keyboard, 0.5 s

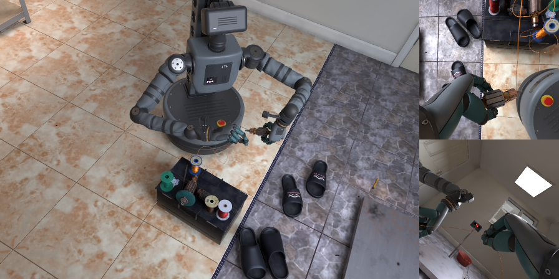R 266 1114 887, 86 42 -29, 44 -90 3, 0, tips 17 44 125, 26 50 125, 7 48 126, -10 43 56, -22 42 51. L 395 1241 1056, -23 70 67, -4 -70 71, 35, tips 14 -22 124, 24 -73 125, 7 -71 126, -10 -43 56, -22 -42 51. Camera 1595, 9 78 62, 99 -11 0

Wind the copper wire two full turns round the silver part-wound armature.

R> r2 s11 i3 q15 l11 L> a62 r16 w11 i5 e1 x15
